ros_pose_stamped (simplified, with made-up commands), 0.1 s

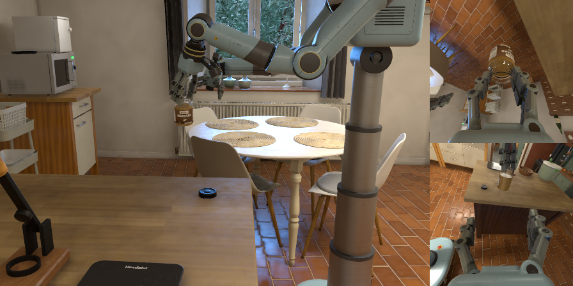R 569 -53 221, 14 92 -36, 96 -5 26, 95. L 607 189 235, 27 -27 -92, 60 80 -5, 43. Camera 397 1395 412, 9 -96 -25, -100 -9 0
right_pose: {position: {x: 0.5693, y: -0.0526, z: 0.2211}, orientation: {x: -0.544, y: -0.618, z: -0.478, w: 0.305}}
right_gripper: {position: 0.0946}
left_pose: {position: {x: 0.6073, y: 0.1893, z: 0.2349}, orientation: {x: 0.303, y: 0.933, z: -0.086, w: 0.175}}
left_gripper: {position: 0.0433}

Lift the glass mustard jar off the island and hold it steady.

right_pose: {position: {x: 0.5755, y: -0.0381, z: 0.2226}, orientation: {x: -0.576, y: -0.557, z: -0.504, w: 0.323}}
left_pose: {position: {x: 0.6123, y: 0.1525, z: 0.2454}, orientation: {x: 0.339, y: 0.920, z: -0.096, w: 0.173}}
left_gripper: {position: 0.0322}
